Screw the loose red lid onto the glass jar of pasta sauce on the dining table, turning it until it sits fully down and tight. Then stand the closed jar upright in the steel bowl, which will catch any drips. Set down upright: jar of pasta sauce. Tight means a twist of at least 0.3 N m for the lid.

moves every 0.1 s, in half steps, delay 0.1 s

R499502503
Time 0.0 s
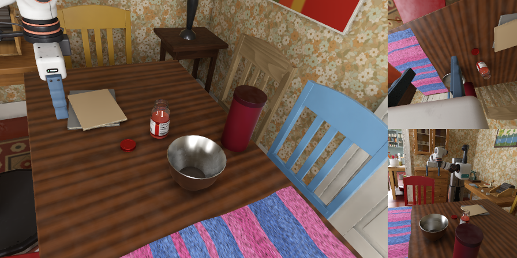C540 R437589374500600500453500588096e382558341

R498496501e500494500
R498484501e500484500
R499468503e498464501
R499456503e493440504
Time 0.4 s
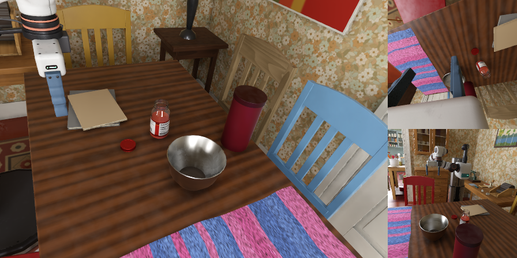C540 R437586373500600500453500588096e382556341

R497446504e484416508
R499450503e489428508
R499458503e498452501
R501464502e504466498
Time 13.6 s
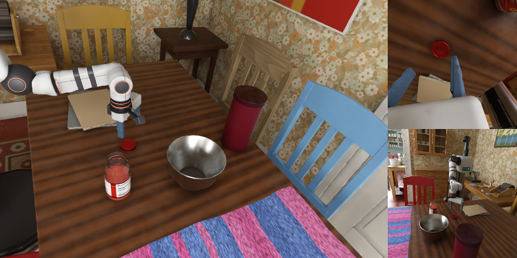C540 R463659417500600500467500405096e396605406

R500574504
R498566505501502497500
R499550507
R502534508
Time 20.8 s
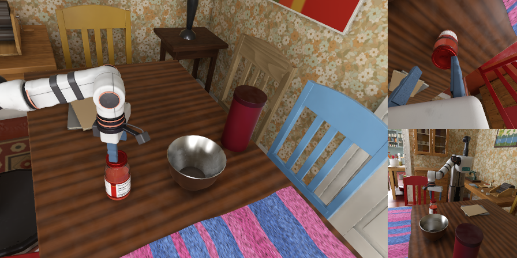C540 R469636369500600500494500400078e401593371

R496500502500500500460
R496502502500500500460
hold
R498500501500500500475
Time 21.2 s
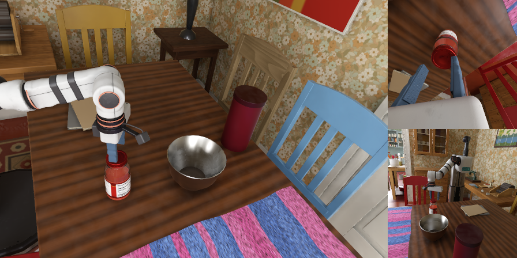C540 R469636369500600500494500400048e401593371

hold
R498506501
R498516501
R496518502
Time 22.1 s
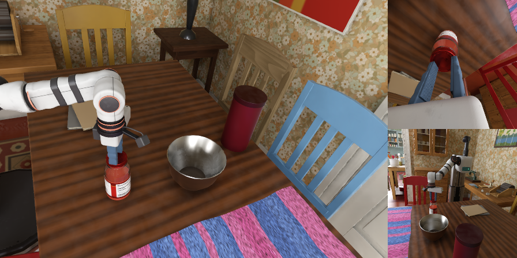C540 R469639369500600500494500400036e401594371

R496520505
hold
hold
R495520503499522503500
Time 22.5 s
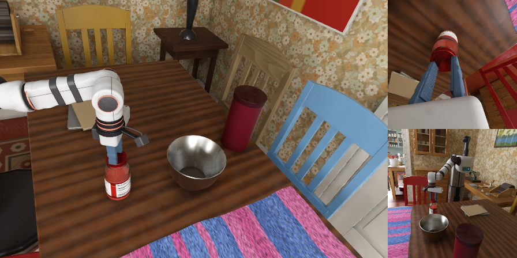C540 R468639369501600500494500400036e401594371

R490522503499548503500
R485522506501570502500
R484522508501584502500
R485522510501590502500
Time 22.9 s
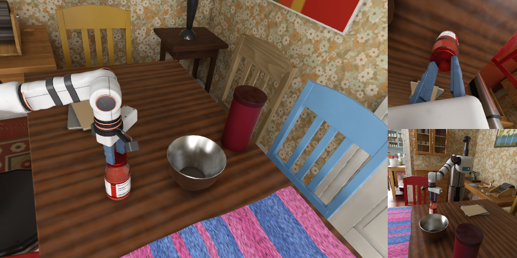C540 R467639369501600500455501411036e399594370

R486522512501590502500
R488522515500592504500
R491522516500592504500
R493522517501590502500
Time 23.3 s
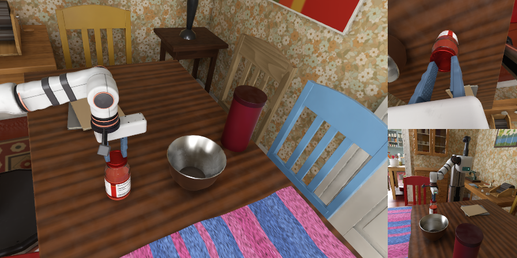C540 R465639372501600500409501459036e397595368

R495522516501590502500
R498522517502592504500
R500522518500592504500
R502522517499592503500
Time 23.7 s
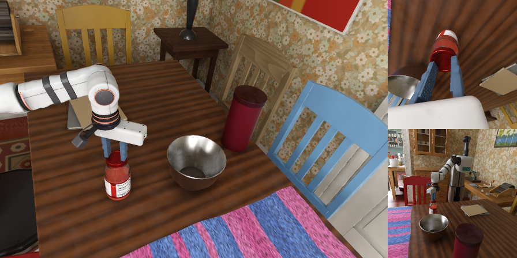C540 R464639375501600500403501526036e397596369

R506522515501592502500
R507522512502592504500
R508522511502590504500
R509522509502590504500
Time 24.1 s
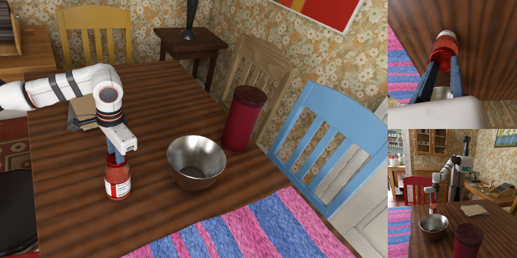C540 R466639378501600500442501581036e399597373

R511522508502592504500
R512522505502592504500
R512522501502592504500
R511522499502592504500
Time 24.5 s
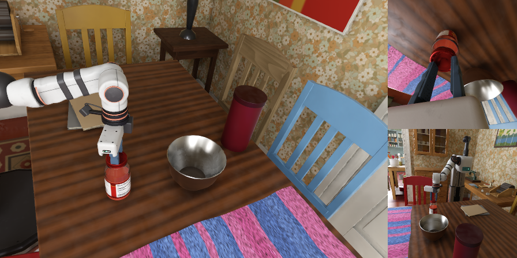C540 R470639379501600499506501600036e402597378

R510522497504592503500
R509522495504592503500
R507522492504592503500
R506522490504590503500
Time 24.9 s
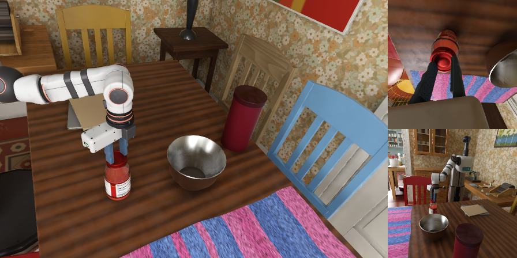C540 R473639377501600499568500573036e405594381

R503522489503590501500
R501522488503592501500
R500522487503592501500
R500522491503584501500
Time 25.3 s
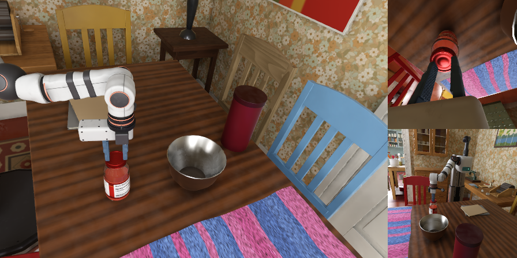C540 R473639374500600499599500513036e406592382

R501522493502572499500
R503522496502544499500
R504522498
hold
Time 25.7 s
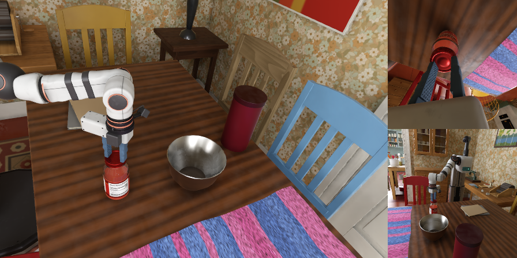C540 R473639373500600500596500472036e406591381

hold
R503524496500516500500
R502526495500534500500
R498526492500548500500
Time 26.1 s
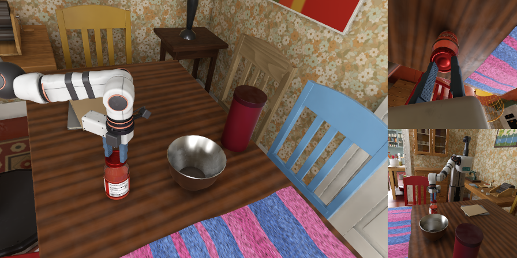C540 R473639372500600501593501464036e407591381

R495526491500558500500
R494528492498562501500
R492528493498562501500
R491526496500558500500
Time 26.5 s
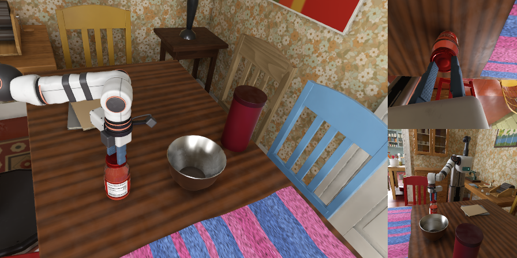C540 R472639370500600500571500429036e406591379

R492526497500550500500
R496526500500530500500
hold
hold
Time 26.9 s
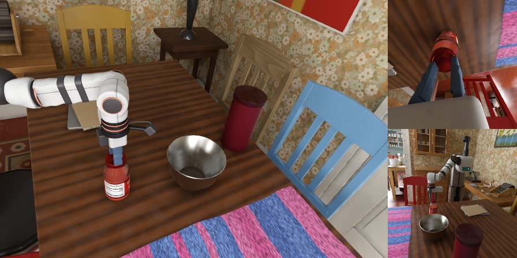C540 R471639369500600500548500412036e404592376

R499512503
R499498503498498501500
R501492506498474501500
R502490508499448498500
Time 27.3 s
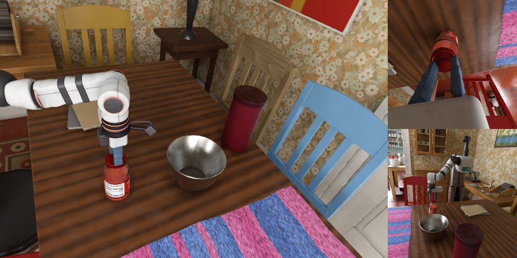C540 R471639369500600500551500414036e404593375

R504492512501430497500
R504496512500418500500
R504500512498414501500
R504502512500418500500
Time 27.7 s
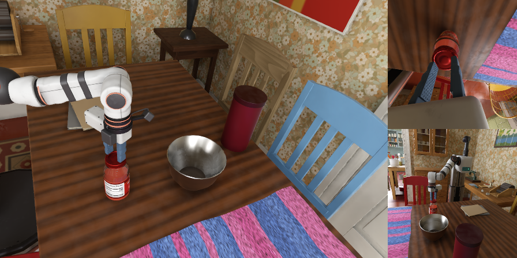C540 R472637371500600500589500454036e405592377

R499504512500434500500
R498504510499452498500
R498512505499474498500
R498518501
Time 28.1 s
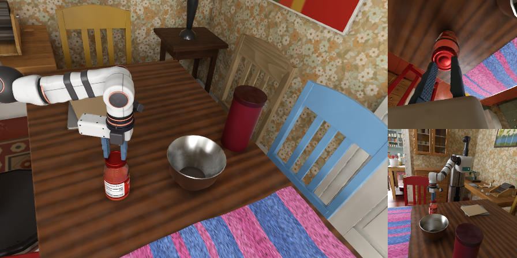C540 R473638373500600500600500498036e405592379

R496514502
hold
hold
R497518499500516500500
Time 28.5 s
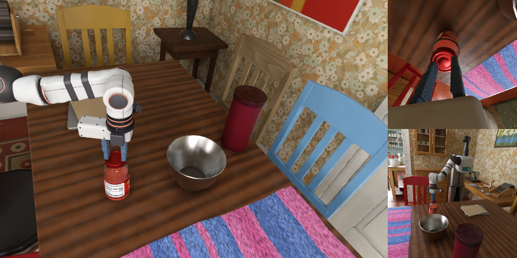C540 R473639373500600500600500499036e405593380

R498526496500534500500
R497528495501550502500
R499528494503562501500
R499528494500566500500
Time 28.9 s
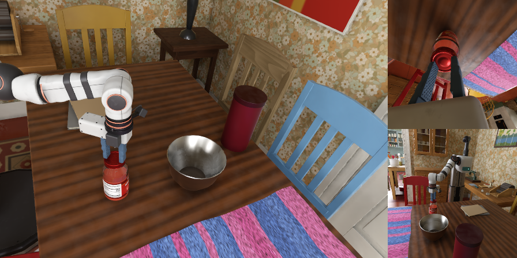C540 R472639372500600500596500472036e406592380

R498528492500566500500
R496528493500566500500
R496528493500566500500
R494528494500560500500
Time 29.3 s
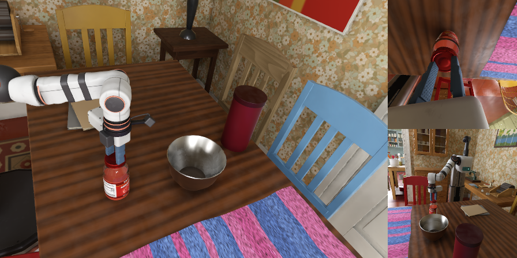C540 R471639370500600500572500431036e405592378

R494528497500552500500
R496528500500532500500
R498528501
R499528503498504501500
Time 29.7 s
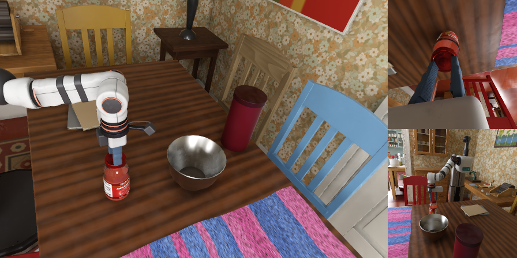C540 R471639369500600501549501413036e404593376

hold
hold
R499512503
R500500500
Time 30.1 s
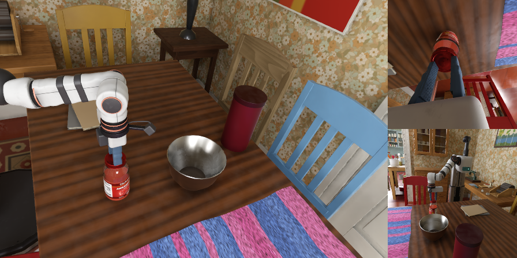C540 R471639369500600500549500413036e404593376

R507494487
R510492477499502498540
R504494482499502498540
R499498494500502500540
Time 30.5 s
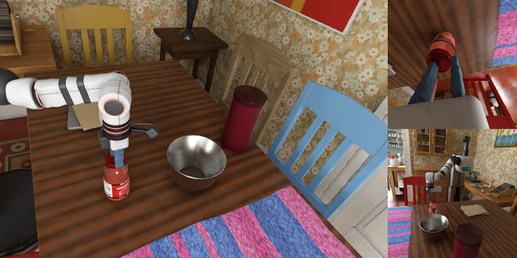C540 R472638366500600500548500412036e405591375

R498500501500500500537
hold
hold
R498500501499494498500
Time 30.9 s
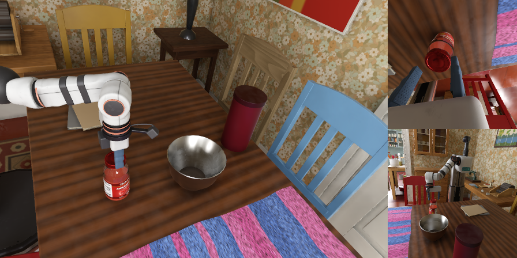C540 R473638366500600500548500412078e405590375

R506502508499464498500
R515504515500430500500
R516504521500410500500
R513504525499406498500
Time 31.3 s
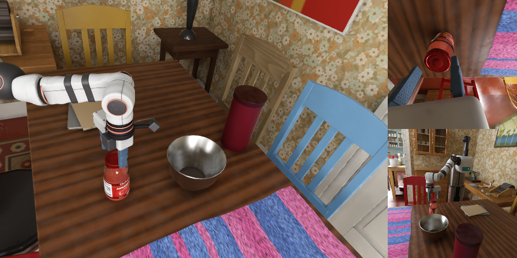C540 R475639368500600500576500435078e407589378

R508504528499406498500
R504504529500406500500
R498504530500406500500
R495504530502406499500
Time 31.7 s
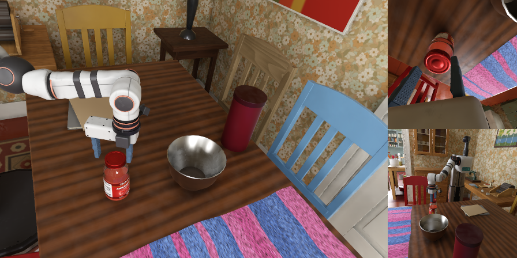C540 R477639373500600501600500502078e410588384

R487506527503406501500
R482504525504406503500
R478504523505406504500
R476504519506406506500
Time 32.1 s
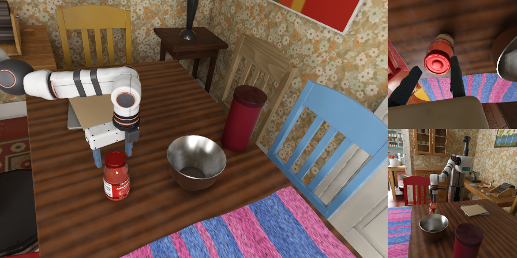C540 R475640379497600503574500568078e409590385

R473504517506408511500
R470504511505408513500
R469504505502408517500
R469504501500408521500
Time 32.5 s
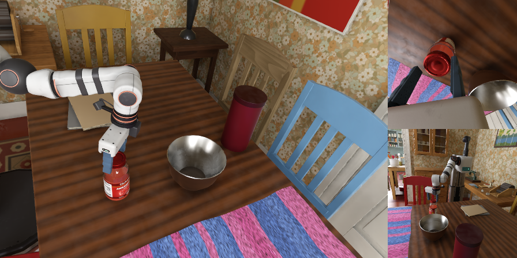C540 R469641382486599501512500599078e409591387

R469504494495410525500
R470506491490412528500
R472504485482414530500
R476502481473414530500
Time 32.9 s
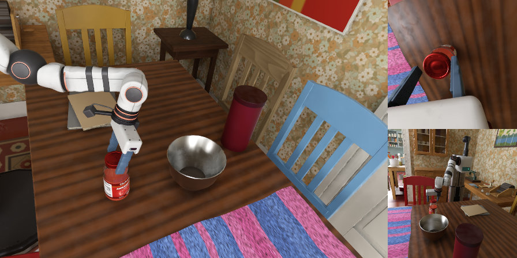C540 R463642380471594482446500584078e411588395

R482502478465418528500
R485504476457420525500
R489504474449422523500
R492502472443426516500
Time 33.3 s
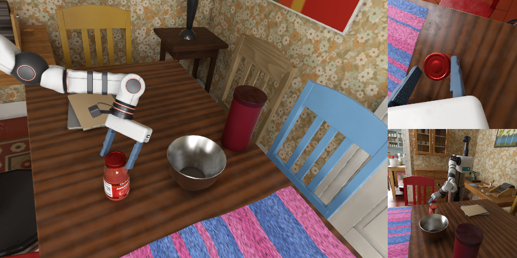C540 R460642375477576440407501537078e407594404

R498502474438430508500
R501502477439436500500
R506502486453454497500
R508502494474472498460
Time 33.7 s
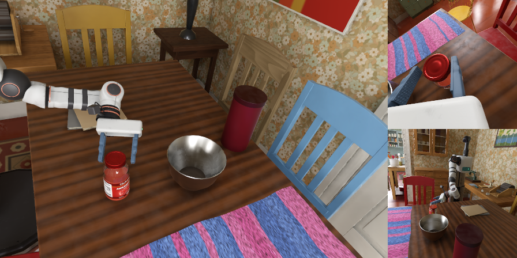C540 R460642371511542410401500488078e392609404

R505502497487486498460
R502500499495496498460
R500500500500500500460
R498500501500500500460
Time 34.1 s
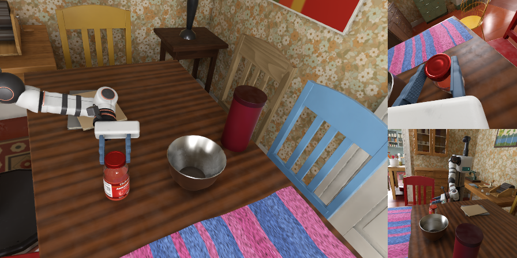C540 R461642370520534408402500478059e388612403

R498500501500500500490
R498500501500500500490
R498500501499500498490
hold
hold
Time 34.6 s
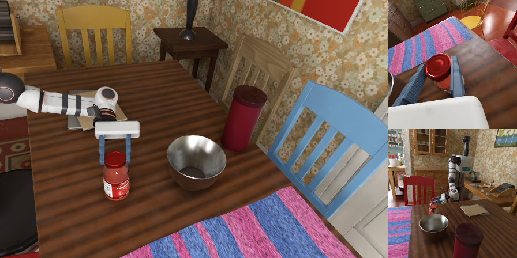C540 R461642370520534408402500478059e388612403

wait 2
R504478500500496500500
R514454501500488500500
R528430506500478496500
R537416510498468496500
R546412510498462496500
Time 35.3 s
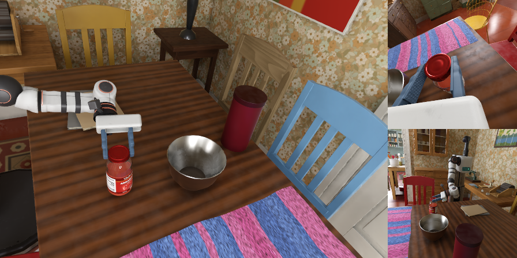C540 R465634370528535411405499469059e386613400

R549416511499462498500
R554420512498462496500
R559428514498462496500
R566440517500462496500
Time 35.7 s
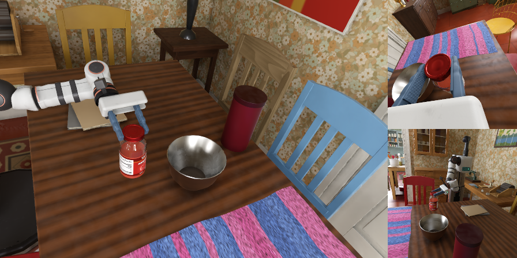C540 R477616372553535423418499443059e386613395

R572450521501462497500
R580462523501462497500
R586470527501460497500
R590478529501460497500
